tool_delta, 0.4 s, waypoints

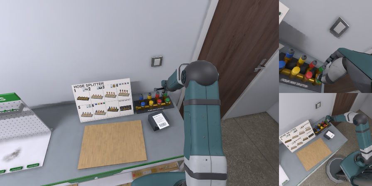R 168 711 690, -4 99 11, 8 -10 99, 22, tips 15 21 124, 15 72 125, 6 43 74. Base. Camera 928, 0 73 69, 100 0 0

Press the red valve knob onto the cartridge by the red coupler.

R501487470501495493501t500499500i500500500m500500500 B500500500
